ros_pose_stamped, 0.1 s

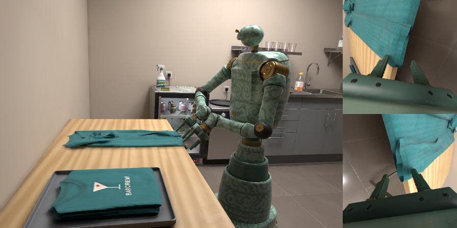R 465 -95 4, 71 -1 -70, 70 0 71, 58. L 469 109 6, 72 0 -69, -69 -1 -72, 56. Base. Camera 859 1451 523, -20 -95 -24, -98 19 5
right_pose: {position: {x: 0.4653, y: -0.0949, z: 0.0041}, orientation: {x: 0.655, y: 0.650, z: 0.270, w: 0.274}}
right_gripper: {position: 0.0576}
left_pose: {position: {x: 0.4690, y: 0.1094, z: 0.0058}, orientation: {x: -0.653, y: 0.648, z: -0.278, w: 0.276}}
left_gripper: {position: 0.0558}
base: {forward: 0.0000, left: 0.0000, turn_left: 0.000}

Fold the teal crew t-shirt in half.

right_pose: {position: {x: 0.4693, y: -0.0952, z: 0.0004}, orientation: {x: 0.630, y: 0.628, z: 0.322, w: 0.324}}
right_gripper: {position: 0.0556}
left_pose: {position: {x: 0.4725, y: 0.1096, z: 0.0017}, orientation: {x: -0.629, y: 0.624, z: -0.328, w: 0.328}}
left_gripper: {position: 0.0538}
base: {forward: -0.0001, left: -0.0002, turn_left: 0.000}
